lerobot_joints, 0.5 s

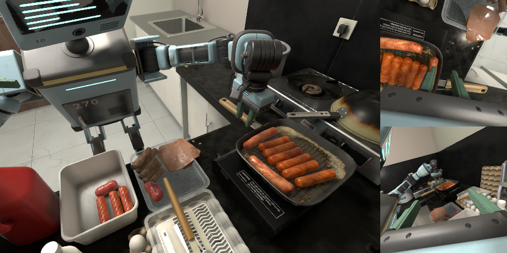R joints 70 48 8 137 -75 64 6, 383 -180 397, 39 92 -7, 92 -39 -4, 110. L joints 135 55 -86 79 -82 113 -56, 534 412 240, -9 0 -100, -99 -14 9, 33. Torso joints 376. Camera 911 63 640, -69 30 -66, 41 91 -2
{"right_j1.pos": 70.0, "right_j2.pos": 48.0, "right_j3.pos": 8.1, "right_j4.pos": 137.5, "right_j5.pos": -75.3, "right_j6.pos": 64.1, "right_j7.pos": 6.1, "right_grip.pos": 100, "left_j1.pos": 135.0, "left_j2.pos": 55.0, "left_j3.pos": -86.1, "left_j4.pos": 78.9, "left_j5.pos": -81.9, "left_j6.pos": 112.7, "left_j7.pos": -56.3, "left_grip.pos": 30, "t1.pos": 376.5}

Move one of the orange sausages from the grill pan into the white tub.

{"right_j1.pos": 69.9, "right_j2.pos": 48.0, "right_j3.pos": 8.1, "right_j4.pos": 137.5, "right_j5.pos": -75.3, "right_j6.pos": 64.0, "right_j7.pos": 6.0, "right_grip.pos": 100, "left_j1.pos": 141.1, "left_j2.pos": 43.0, "left_j3.pos": -114.4, "left_j4.pos": 44.9, "left_j5.pos": -69.8, "left_j6.pos": 116.0, "left_j7.pos": -81.9, "left_grip.pos": 30, "t1.pos": 376.9}
